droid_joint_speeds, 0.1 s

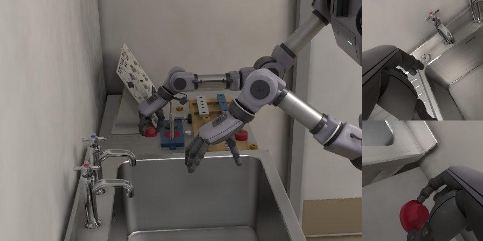R joints 37 -3 55 3 -52 -26, 695 -230 88, 11 -16 -98, 92 39 4, 31, tips 14 12 124, 23 73 125, 5 45 63, -12 42 57, -28 40 51. L joints 17 41 115 38 -89 16, 520 425 293, 0 0 -100, -100 0 0, 96, tips 15 12 123, 26 -105 124, 5 -106 125, -16 -106 122, -40 -102 103. Torso joints 588. Base. Camera 634 1608 923, -3 -92 -40, -100 4 -3

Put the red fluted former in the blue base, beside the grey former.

[-0.30, 0.18, 1.06, 0.18, -0.77, -0.05, 0.83, 0.000, 0.000, 0.000, 0.000, 0.000, 0.000, 0.000, 0.000, 0.000, 0.000, 0.000, 0.000, 0.000, 0.000, 0.000, -0.02, 0.00, 0.02, 0.00, 0.00, 0.02, 0.00, 0.000, 0.000, 0.000, 0.000, 0.000, 0.000, 0.000, 0.000, 0.000, 0.000, 0.000, 0.000, 0.000, 0.000, 0.000, -0.001, 0.000, 0.000, 0.00]
